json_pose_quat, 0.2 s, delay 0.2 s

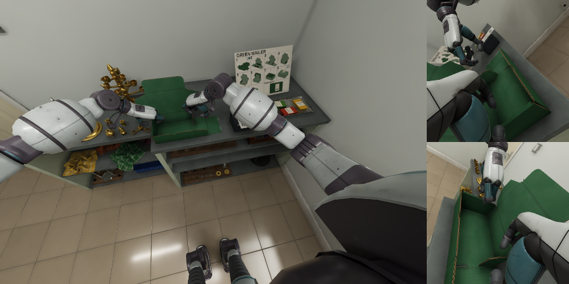R 721 -63 120, 13 0 -99, 55 83 7, 28, tips 24 25 133, 25 91 135, 8 54 93. L 741 181 95, 31 2 -95, -1 100 1, 23, tips 24 -28 133, 25 -88 135, 8 -54 93. Base. Camera 145 -17 694, 54 -14 -83, -24 -97 0
{"right": {"position": [0.721, -0.063, 0.120], "rotation": [0.062, 0.289, 0.955, 0.017], "gripper": 0.028, "thumb": [0.024, 0.025, 0.133], "index": [0.025, 0.091, 0.135], "middle": [0.008, 0.054, 0.093]}, "left": {"position": [0.741, 0.181, 0.095], "rotation": [0.157, -0.004, 0.988, 0.007], "gripper": 0.023, "thumb": [0.024, -0.028, 0.133], "index": [0.025, -0.088, 0.135], "middle": [0.008, -0.054, 0.093]}, "base": [0.000, 0.000, 0.000]}

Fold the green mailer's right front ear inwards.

{"right": {"position": [0.644, -0.097, 0.095], "rotation": [0.035, 0.414, 0.909, 0.033], "thumb": [0.024, 0.024, 0.133], "index": [0.024, 0.091, 0.135]}, "left": {"position": [0.762, 0.136, 0.098], "rotation": [0.074, -0.022, 0.997, -0.005], "gripper": 0.022, "thumb": [0.024, -0.029, 0.133], "index": [0.025, -0.087, 0.135], "middle": [0.008, -0.055, 0.093]}}
